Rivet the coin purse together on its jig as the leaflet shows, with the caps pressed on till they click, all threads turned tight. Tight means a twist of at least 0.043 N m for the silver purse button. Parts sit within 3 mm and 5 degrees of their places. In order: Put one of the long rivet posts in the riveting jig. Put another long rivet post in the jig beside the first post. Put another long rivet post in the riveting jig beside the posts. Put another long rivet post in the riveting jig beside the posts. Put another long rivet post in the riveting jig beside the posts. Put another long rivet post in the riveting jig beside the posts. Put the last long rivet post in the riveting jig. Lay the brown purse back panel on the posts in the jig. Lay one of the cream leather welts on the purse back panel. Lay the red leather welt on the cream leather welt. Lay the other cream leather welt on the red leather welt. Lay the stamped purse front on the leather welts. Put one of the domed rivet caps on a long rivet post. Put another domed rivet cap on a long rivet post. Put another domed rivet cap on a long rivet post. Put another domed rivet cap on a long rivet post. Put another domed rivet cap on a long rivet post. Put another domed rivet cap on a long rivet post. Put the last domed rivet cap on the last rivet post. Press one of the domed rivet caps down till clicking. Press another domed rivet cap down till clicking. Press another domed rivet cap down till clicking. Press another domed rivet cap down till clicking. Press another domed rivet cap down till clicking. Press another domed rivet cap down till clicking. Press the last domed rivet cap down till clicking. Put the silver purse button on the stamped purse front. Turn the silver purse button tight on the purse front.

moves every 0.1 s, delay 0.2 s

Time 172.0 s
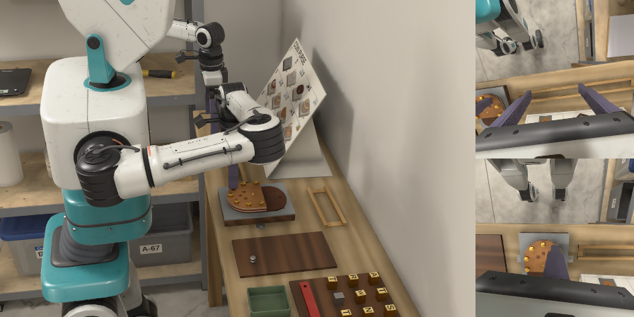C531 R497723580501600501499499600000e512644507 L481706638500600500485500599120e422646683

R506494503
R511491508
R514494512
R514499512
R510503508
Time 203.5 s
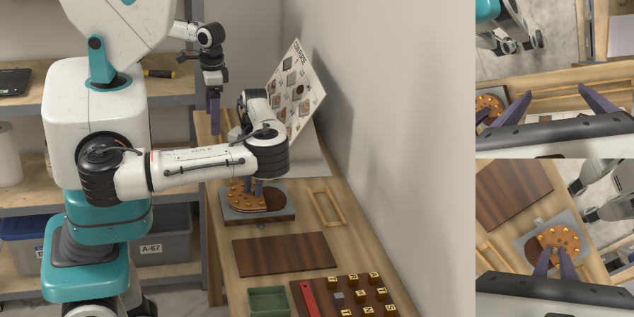C531 R510724574500600500413500550021e513648500 L482707639500600500485500599120e422646683

hold
hold
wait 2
R500500500500522500500
R500500500500544500500
R500500500500552500500e499493502
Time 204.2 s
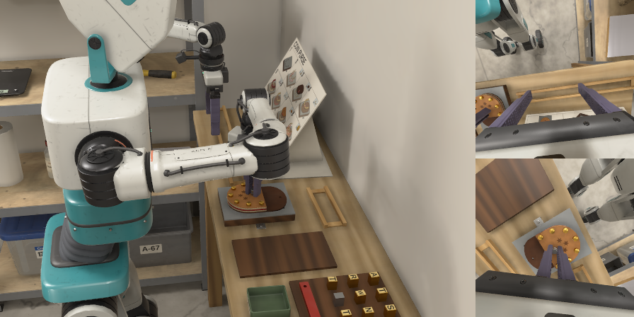C531 R510724574500600500421500561012e513648500 L482707638500600500485500599120e422646683

R500500500500553500500
R500500500500553500500
R500500500500553500500
R500500500500553500500
R500500500500553500500
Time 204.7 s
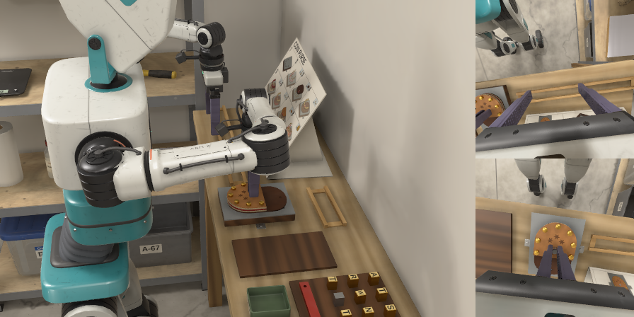C531 R510724574500600500507500600012e513645500 L482707638500600500485500599120e422646683

R500500500500553500500
R500500500500553500500
R500500500500553500500
R500500500500553500500
R500500500500553500500
